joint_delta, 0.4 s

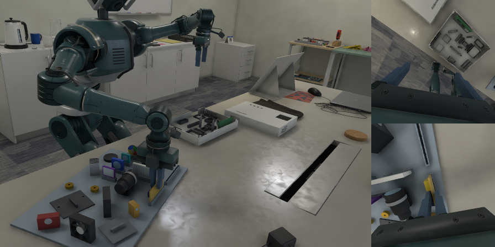R joints 71 68 -81 79 -95 81 -76, 473 -469 57, 0 0 -100, 100 -5 0, 10. L joints 107 56 -85 111 106 -104 57, 403 242 285, 0 0 -100, 0 -100 0, 110. Torso joints 332. Base. Camera 738 -1168 578, -24 89 -40, 95 29 7

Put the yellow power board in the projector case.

R499500500499502499499494 L500499500499500500500500
